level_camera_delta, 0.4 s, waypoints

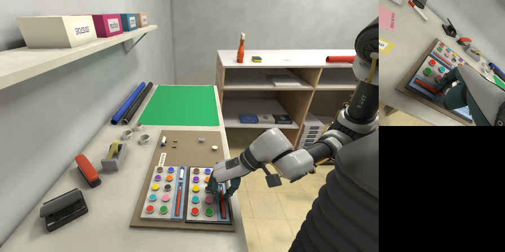R 95 486 385, -6 100 0, -99 -6 9, 8, tips 15 35 125, 24 58 126, 6 58 126, -10 41 63, -21 40 57. Base. Camera 1374, -1 52 85, 100 1 0

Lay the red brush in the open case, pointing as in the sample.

R500500500500500500506t500497500i500504500m500503500r500500500l500500499 B500500500
